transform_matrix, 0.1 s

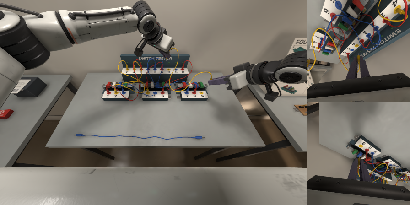R 519 -288 142, 62 25 -75, -47 88 -9, 9. L 663 -69 194, 53 -38 -75, 65 76 7, 10. Base. Head 0 54. Camera 143 0 491, 58 0 -81, 0 -100 0
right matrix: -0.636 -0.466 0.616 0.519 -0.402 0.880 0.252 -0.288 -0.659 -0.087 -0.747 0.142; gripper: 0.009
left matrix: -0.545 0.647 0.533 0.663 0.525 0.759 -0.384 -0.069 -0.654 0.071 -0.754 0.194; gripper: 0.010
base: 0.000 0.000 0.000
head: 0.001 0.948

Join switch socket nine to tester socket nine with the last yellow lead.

right matrix: -0.608 -0.407 0.682 0.532 -0.297 0.913 0.280 -0.286 -0.736 -0.032 -0.676 0.118; gripper: 0.000
left matrix: -0.527 0.603 0.599 0.687 0.424 0.797 -0.429 -0.087 -0.736 0.028 -0.676 0.169; gripper: 0.000
head: -0.001 0.947
